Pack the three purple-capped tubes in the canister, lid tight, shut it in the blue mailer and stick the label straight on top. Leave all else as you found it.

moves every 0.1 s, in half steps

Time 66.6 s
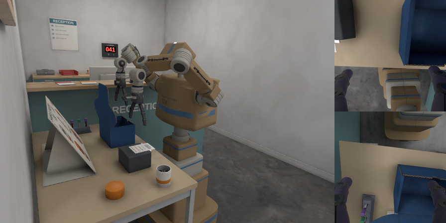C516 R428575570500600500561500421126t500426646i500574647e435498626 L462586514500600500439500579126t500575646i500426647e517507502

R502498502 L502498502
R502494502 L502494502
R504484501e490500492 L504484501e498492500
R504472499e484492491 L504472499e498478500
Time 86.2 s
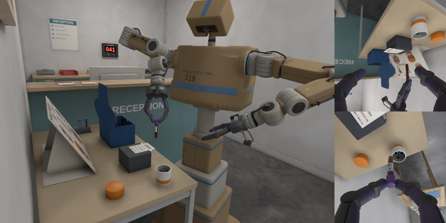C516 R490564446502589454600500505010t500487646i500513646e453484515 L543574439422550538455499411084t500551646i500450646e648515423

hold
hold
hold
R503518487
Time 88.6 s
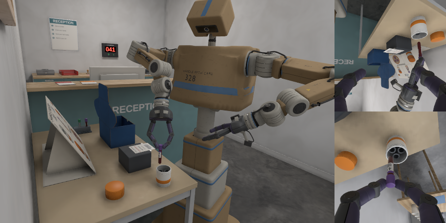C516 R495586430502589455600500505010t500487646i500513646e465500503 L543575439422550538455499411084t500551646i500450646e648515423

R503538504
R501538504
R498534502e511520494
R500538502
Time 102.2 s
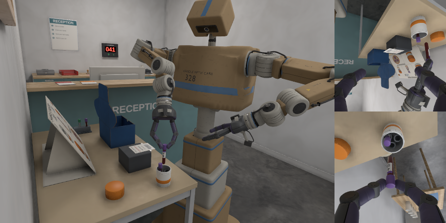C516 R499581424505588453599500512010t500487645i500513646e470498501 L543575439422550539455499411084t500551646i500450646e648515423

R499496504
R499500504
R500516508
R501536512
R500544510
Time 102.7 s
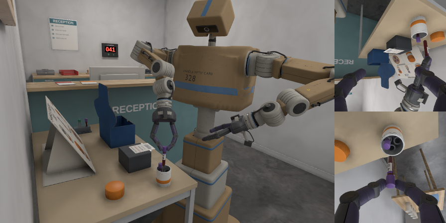C516 R499585425505588453599500512010t500487645i500513646e469500501 L543575439422550539455499411084t500551646i500450646e648515423

R500540508500500498500
R499536506
R499536504
R501542504
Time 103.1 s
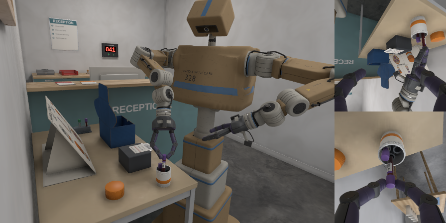C516 R499592426506588453599499512010t500487645i500513646e469506501 L543575439422550539455499411084t500551646i500450646e648515423

R500544502
R501544504
R499538504
R499524504
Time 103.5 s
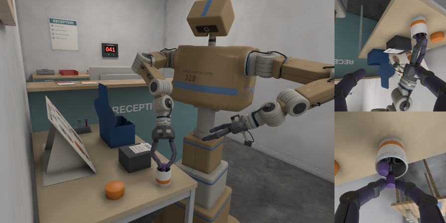C516 R499603425506588453599499512010t500487645i500513646e471513500 L543575439422550538455499411084t500551646i500450646e648515423

hold
hold
hold
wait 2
R497496507
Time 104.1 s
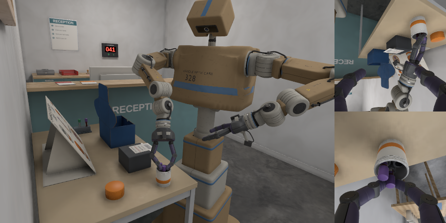C516 R499604425506588453599500512010t500487645i500513646e471514500 L543575439422550539455499411084t500551646i500450646e648515423

R495496507
hold
hold
hold
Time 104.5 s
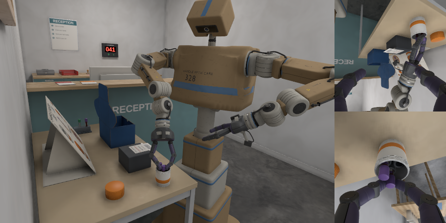C516 R499604426506588453599500512010t500487645i500513646e470514501 L543575439422550539455499411084t500551646i500450646e648515423

Rt500505498i500492497
Rt500501500i500498500
Rt500498500i500502500
Rt500496500i500504500
Rt500496500i500505500
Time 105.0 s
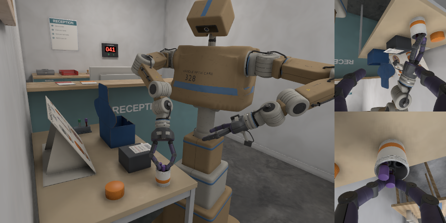C516 R499604426506588453599500512016t500483646i500516646e470514501 L543575439422550539455499411084t500551646i500450646e648515423

Ri500504500
Rt500497500i500503500
hold
R499490504
R499466504i500501500
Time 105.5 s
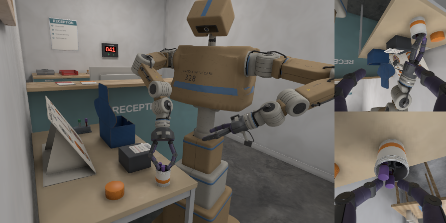C516 R499604426506588453599500512023t500480646i500520646e470514501 L543575439422550539455499411084t500551646i500450646e648515423

R489442508t500499500
R463428520502504500500
R438428534504506497500
R421432541505506497500
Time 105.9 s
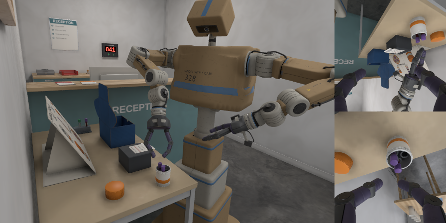C516 R492591429505588454600499509025t500479646i500520646e462505504 L543575439422550539455499411084t500551646i500450646e648515423

R415434544505506497500e438448544
R412436547507508496500e441450549
R414440549507508496500e446456552
R413440553507508496500e450456555
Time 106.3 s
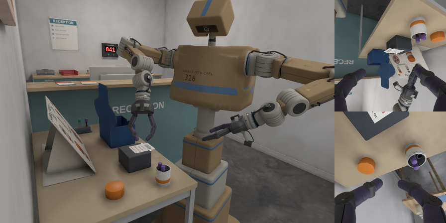C516 R475579438505590457600497504025t500479646i500520646e449494515 L543575439422550539455499411084t500551646i500450646e648515423

R413442553507508496500
R412442555507510496500
R414446557507510494500
R413448561507510494500
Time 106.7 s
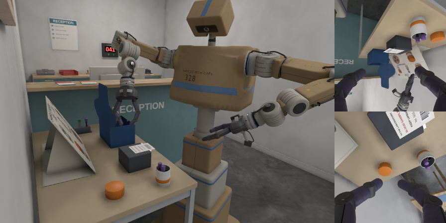C516 R457567449505591460600494497025t500479646i500520646e440487528 L543575439422550539455499411084t500551646i500450646e649515423

R415452563507510496500
R416454565507510496500
R414456567507512496500e481476557
R415460571507512496500e487476554
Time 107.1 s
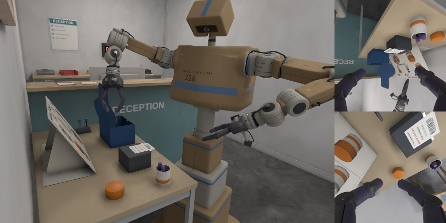C516 R440558462505593464599491490025t500479646i500520646e434482542 L543575439422550539455499411084t500551646i500450646e649515423

R417464573510512498500
R418468575510512498500
R420472576509514496500
R421478580509514496500
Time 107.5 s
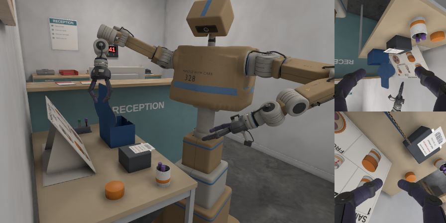C516 R424552477504595469597489480025t500479646i500520646e432479553 L543575439422550539455499411084t500551646i500450646e649515423

R422484584509516496500
R426492585510516498500
R427498589510516498500
R431504590510516498500
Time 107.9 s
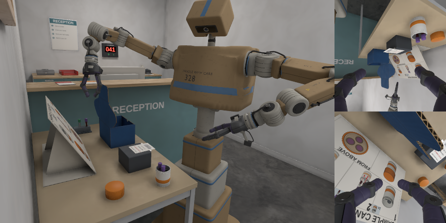C516 R410550493504596473595488471025t500479646i500520646e430480562 L543575439422550539455499411084t500551646i500450646e649515423

R433512592512518498500e498500519
R437520591512518499500
R440526592512518499500
R446536593512518499500
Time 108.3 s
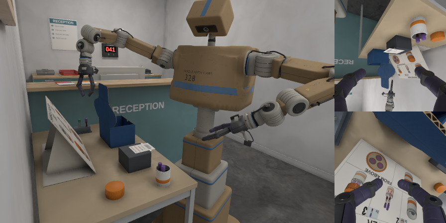C516 R395554514503598480590489457025t500479646i500520646e429481568 L543575439422550538455499411084t500551646i500450646e648515423

R450542590512518499500
R453550590512520499500
R457556589510520500500
R463562586511520502500
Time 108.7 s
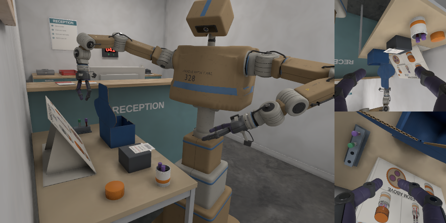C516 R385565532503599487583491445025t500479646i500520646e428487572 L543575439422550538455499411084t500551646i500450646e648515423

R466566583511518502500
R469570578511518502500
R473574575510518500500e489554498
R477578574511518502500e491562498
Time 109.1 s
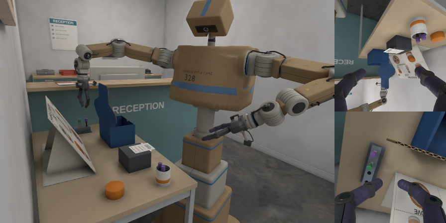C516 R378580549502600494575495434025t500479646i500520646e426496574 L543575439422550538455499411084t500551646i500450646e648515423

R481574567509516502500e494556499
R486560552507514503500e497546495
R491540537505510503500e498538492
R498518519e499522494
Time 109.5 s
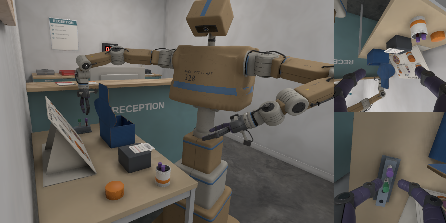C516 R375593560501600499568499427025t500479646i500520646e425506573 L543574439422550538455499411084t500551646i500450646e648515423

Re499508496
hold
R502496500500500500500
hold
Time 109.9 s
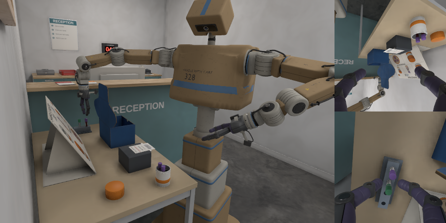C516 R375594561500600500568500426025t500479646i500520646e425507573 L543575439422550538455499411084t500551646i500450646e648514423

hold
hold
R504496501
R504498501
R507510496
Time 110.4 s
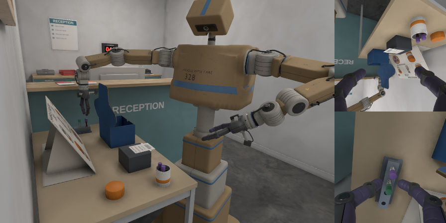C516 R374594561500600500568500426025t500479646i500520646e425507572 L543575439422550538455499411084t500551646i500450646e648514423

R509530492
R509540492
R505540497
R504528499
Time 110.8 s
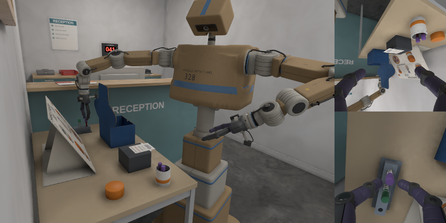C516 R375601559501600500568500426025t500479646i500520646e425511571 L543575439422550538455499411084t500551646i500450646e648514423

hold
hold
hold
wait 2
R504496501
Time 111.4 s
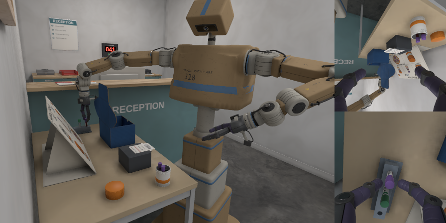C516 R375603559500600500568500426025t500479646i500520646e425512571 L543575439422550538455499411084t500551646i500450646e648514423

R506496499
hold
hold
Ri500499500
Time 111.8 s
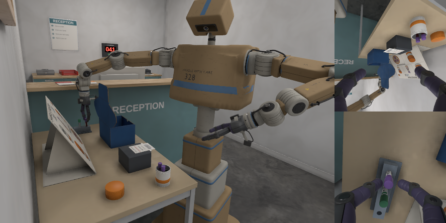C516 R376603559500600500568500426025t500479646i500520646e425512571 L543575439422550538455499411084t500551646i500450646e648514423

R503496504500498502500t500501500i500498500
R501496506t500504499i500493498
Rt500500501i500499500
R502496502t500503499i500495498
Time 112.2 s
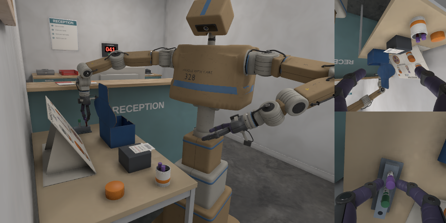C516 R375603560500600500568500427019t500480646i500517646e425512572 L543575439422550538455499411084t500551646i500450646e648514423

Rt500502501i500500501
Rt500503499i500497499
Rt500505498i500493498
Rt500501500i500499500
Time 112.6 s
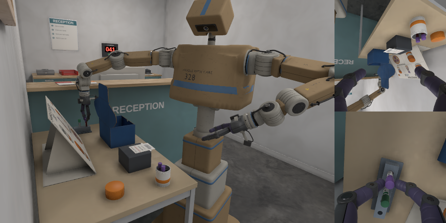C516 R375603559500600500568500427013t500484645i500514645e425512572 L543575439422550538455499411084t500551646i500450646e648514423

Rt500504499i500495499
Rt500507498i500491497
Ri500490496
R504492501t500507498i500490497
R504468501
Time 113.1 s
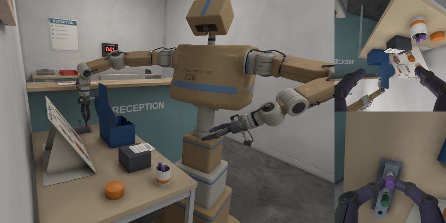C516 R375603559500600500568500427011t500485645i500513645e425511572 L543575439422550538455499411084t500551646i500450646e648514423

R504438501
R504408499t500507498i500489496
R509396496t500508497
R522392479502502500500
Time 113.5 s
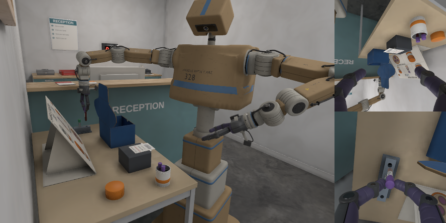C516 R376584559499600500568500427011t500485645i500513646e425503576 L543575439422550538455499411084t500551646i500450646e648514423

R536400458502504500500
R550412436502506498500
R560422424500506498500
R565432419500508498500
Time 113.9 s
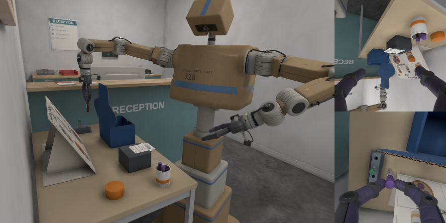C516 R385568546499600500565501424011t500486645i500513646e427491577 L543575439422550539455499411084t500551646i500450646e648514423

R566440417500508498500
R567446410502508498500
R568454408500508498500
R568462406500508498500e516456441
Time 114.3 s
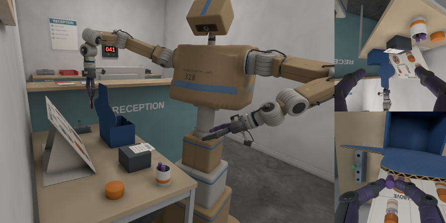C516 R398558527499600500561501421011t500486645i500513646e429482571 L543575439422550539455499411084t500551646i500450646e648514423

R568468406500508498500e521456434
R568474406500508498500e524462430
R572480403498508498500e524472421
R572486403498508498500
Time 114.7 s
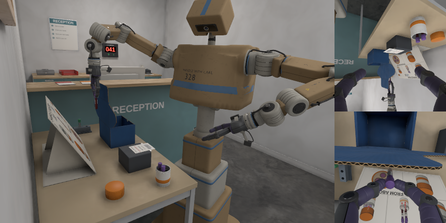C516 R409554510499600501557501418011t500486645i500513646e433474557 L543575439422550538455499411084t500551646i500450646e648514423

R572492405498510498500
R572498407500510500500
R572502407500510500500e541494414
R575510409498510498500e543498415
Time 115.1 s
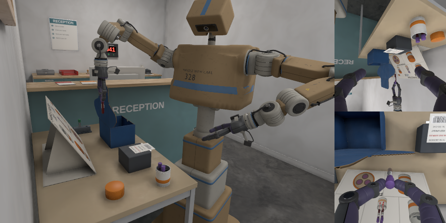C516 R425553487499600501550502413011t500486645i500513646e439472540 L543575439422550538455499411084t500551646i500450646e648514423

R576514414498510498500
R581520418498512498500
R584526423498512500500
R587532428498514500500
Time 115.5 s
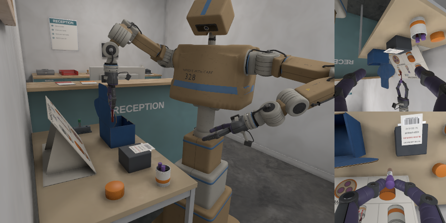C516 R440558471500600501543501410011t500486645i500513646e448475524 L543575439422550538455499411084t500551646i500450646e648514423

R592538440498514500500
R597542455498516500500
R601546475498516500500
R600546501498518498500e517526476
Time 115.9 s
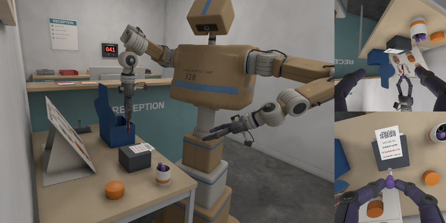C516 R462568460499600501532501405011t500486645i500513646e456482513 L543575439422550539455499411084t500551646i500450646e648514423

R596544521498518498500e508516488
R574534533498514498500e503506495
R552520534500510498500
R528510525
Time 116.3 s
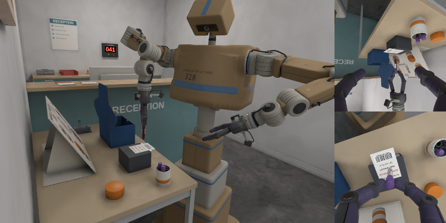C516 R476574466499600500523500403011t500486645i500513646e456484512 L543575439422550539455499411084t500551646i500450646e648514423

hold
hold
hold
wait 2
R499498504
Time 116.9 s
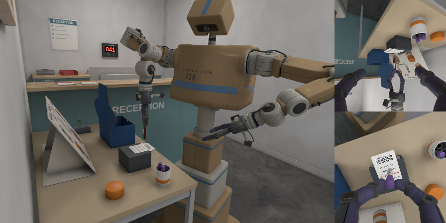C516 R477575466500600500523500403011t500486645i500513646e456484512 L543575439422550539455499411084t500551646i500450646e648514423

R497500507
hold
R497498505
hold
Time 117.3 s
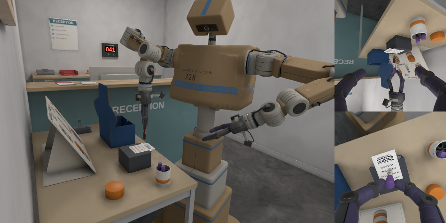C516 R476575467500600500523500403011t500486645i500513646e456485512 L543575439422550539455499411084t500551646i500450646e648514423

hold
B500500502
B502499510
B504497524
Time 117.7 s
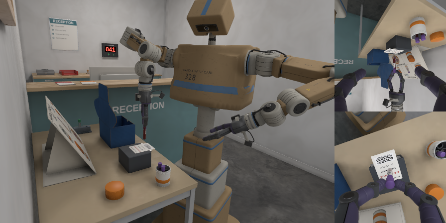C516 R477575466500600500524500403011t500486645i500513646e455484511 L544575438422550538456499410084t500551646i500450646e649514423

B506495539
B508493552
B510492562
B511491571
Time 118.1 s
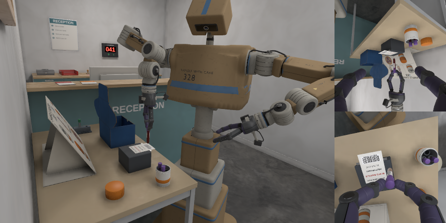C516 R482575454500600500537500407011t500486645i500513646e455484496 L553575436417550527469499405084t500551646i500450646e659514436

B512490576
B512490577
B512491574
B511492568
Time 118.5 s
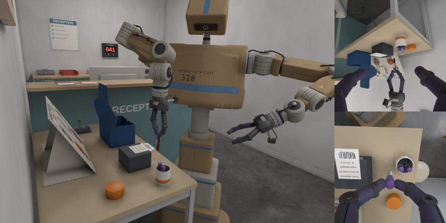C516 R494575438500600501556501417011t500486645i500513646e459484474 L567575436414550508490499401084t500551646i500450646e671514458

B509492561
B507493549
B505495535
B503498519
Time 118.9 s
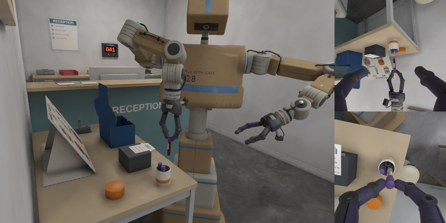C516 R504575429500600500567501426011t500486645i500513646e464484459 L576575437413550496504499400084t500551646i500450646e676514474

hold
hold
hold
hold
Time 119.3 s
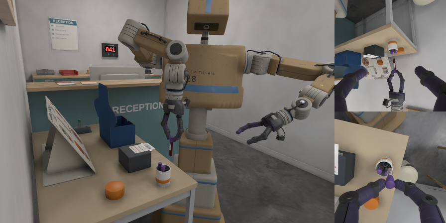C516 R505575428500600500568501427011t500486645i500513646e465484458 L577575437413550495505499400084t500551646i500450646e677514475

R488518511
R479538517
R477552517
R484552513498500498500
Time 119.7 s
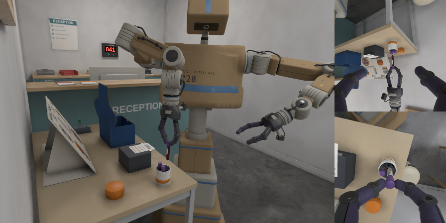C516 R503580430500600500568501427011t500486645i500513646e462489457 L577575437413550495505499400084t500551646i500450646e676514475

R491548508
R497542505
R498538502
R498538502
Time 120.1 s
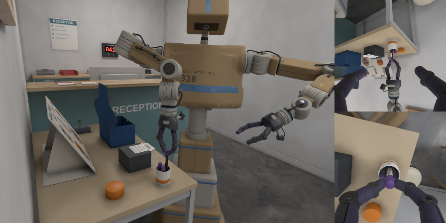C516 R502591431500600500568500427011t500486645i500513646e461495456 L577575437413550495505499400084t500551646i500450646e677514475

R498540502
R496544503
R496546503e511528496
R498540502
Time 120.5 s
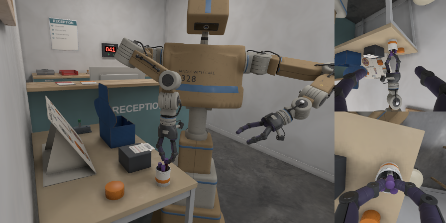C516 R501601431500600500568500427011t500486645i500513646e462501455 L577575437413550495505499400084t500551646i500450646e676514475

R499526504
R498508502
hold
Rt500507498i500488495
R498498502500500500500t500505498i500491496
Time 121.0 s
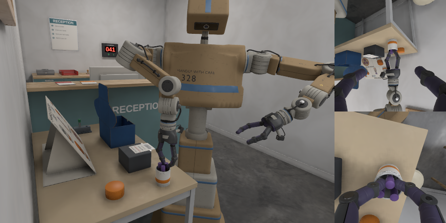C516 R501604431500600500568500427011t500485646i500513646e463503455 L577575437413550495505499400084t500551646i500450646e676514475

Rt500502499i500497499
Rt500499500i500501500
Rt500497500i500503500
Rt500496500i500504500
hold
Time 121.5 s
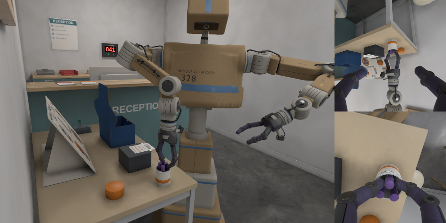C516 R502604431500600500568500427018t500482646i500516646e463503455 L577575437413550495505499400084t500551646i500450646e676514475

Ri500504500
Rt500499500
R498494502i500503501
R498474502t500499501
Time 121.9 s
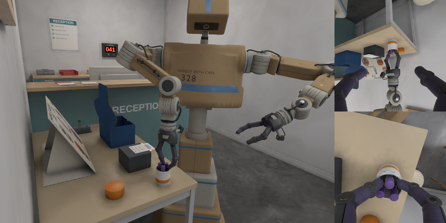C516 R502603431500600500568500427023t500480646i500520646e463503455 L577575437413550495505499400084t500551646i500450646e676514475

R498452502
R496442503t500499500
R499448504
R498466502
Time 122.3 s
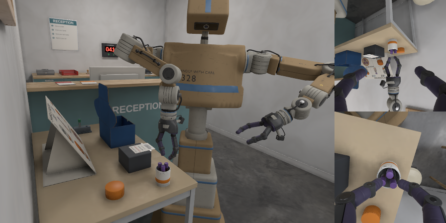C516 R502593431500600499568499427024t500479646i500520647e461497456 L577575437413550495505499400084t500551646i500450646e676514475

hold
hold
hold
R478502492500478500500t500488500i500512500 L475510499
